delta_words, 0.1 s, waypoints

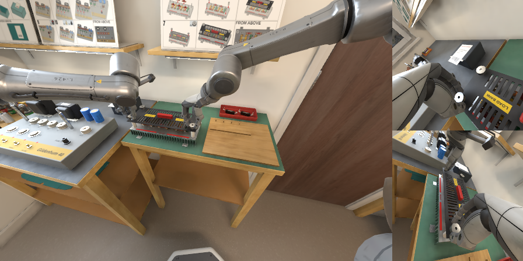R -13 321 409, 0 100 -1, -72 1 69, 18, tips 16 33 134, 26 67 135, 6 67 134, -11 46 60. L -282 320 470, -1 100 -1, 81 0 -59, 19, tips 16 -33 134, 26 -68 135, 7 -68 135, -11 -46 60. Base. Head -5 41. Camera 421, 0 65 76, 100 0 0

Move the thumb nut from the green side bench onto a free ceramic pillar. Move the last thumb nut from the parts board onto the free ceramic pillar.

R down 1 cw 5 close 14t498515495i498493498m501495498r500499501 L right 1 down 1 cw 7 close 15t498489497i499506499m500506498r500500500 B500500500 E503500
